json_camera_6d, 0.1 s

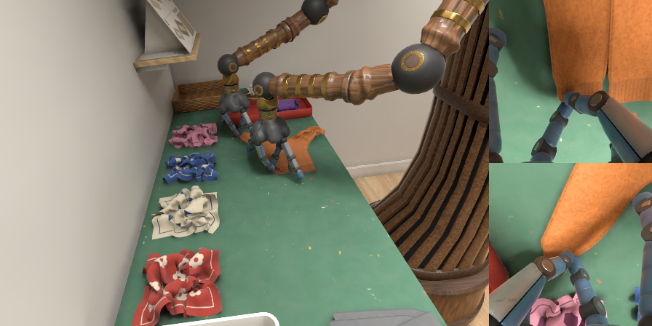R -26 -134 1381, 12 83 54, -80 40 -44, 0, tips 0 -6 181, 116 0 177, 0 6 182, -123 0 175. L 99 1 1141, 12 83 54, 73 -44 52, 0, tips 0 0 176, 118 0 176, -7 -12 181, -123 0 175. Base. Camera 644, -10 -84 -52
{"right": {"position": [-0.026, -0.134, 1.381], "rotation": [0.587, 0.376, -0.717, -0.800, 0.404, -0.443], "gripper": 0.000, "thumb": [0.000, -0.006, 0.181], "index": [0.116, 0.000, 0.177], "middle": [0.000, 0.006, 0.182], "ring": [-0.123, 0.000, 0.175]}, "left": {"position": [0.099, 0.001, 1.141], "rotation": [-0.676, -0.325, 0.661, 0.727, -0.444, 0.525], "gripper": 0.000, "thumb": [0.000, 0.000, 0.176], "index": [0.118, 0.000, 0.176], "middle": [-0.007, -0.012, 0.181], "ring": [-0.123, 0.000, 0.175]}, "base": [0.000, 0.000, 0.000]}

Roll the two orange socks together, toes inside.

{"right": {"position": [-0.028, -0.142, 1.375], "rotation": [0.580, 0.377, -0.722, -0.807, 0.392, -0.443], "gripper": 0.000, "thumb": [0.000, 0.029, 0.156], "index": [0.115, 0.000, 0.177], "middle": [0.000, -0.043, 0.143], "ring": [-0.129, 0.000, 0.171]}, "left": {"position": [0.096, -0.007, 1.135], "rotation": [-0.657, -0.341, 0.672, 0.745, -0.431, 0.510], "gripper": 0.000, "thumb": [0.000, -0.023, 0.157], "index": [0.115, 0.000, 0.177], "middle": [0.000, 0.034, 0.142], "ring": [-0.129, 0.000, 0.170]}, "base": [0.000, 0.000, 0.000]}
